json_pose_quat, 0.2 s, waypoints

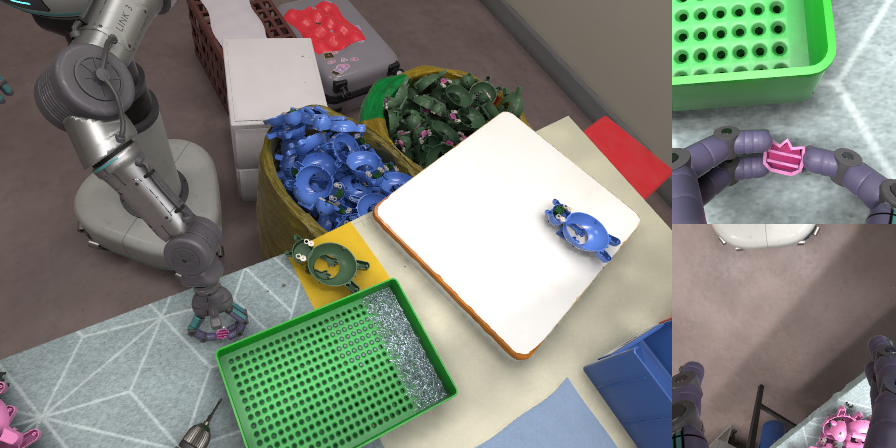R 270 55 244, 0 0 -100, 0 100 0, 83, tips 0 -50 96, 8 49 97, -8 49 97. L 401 445 5, 39 37 -84, 58 -81 -8, 14, tips 0 14 83, 8 -11 84, -8 -11 85. Camera 542 572 689, -50 -4 -86, -32 94 14
{"right": {"position": [0.270, 0.055, 0.244], "rotation": [0.000, -0.001, 1.000, 0.000], "gripper": 0.083, "thumb": [0.000, -0.050, 0.096], "index": [0.008, 0.049, 0.097], "middle": [-0.008, 0.049, 0.097]}, "left": {"position": [0.401, 0.445, 0.005], "rotation": [0.122, -0.917, -0.285, -0.252], "gripper": 0.014, "thumb": [0.000, 0.014, 0.083], "index": [0.008, -0.011, 0.084], "middle": [-0.008, -0.011, 0.085]}}

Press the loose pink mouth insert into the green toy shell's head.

{"right": {"position": [0.270, 0.055, 0.245]}, "left": {"position": [0.382, 0.438, 0.015], "gripper": 0.000, "thumb": [0.000, 0.012, 0.082], "middle": [-0.008, -0.009, 0.085]}}
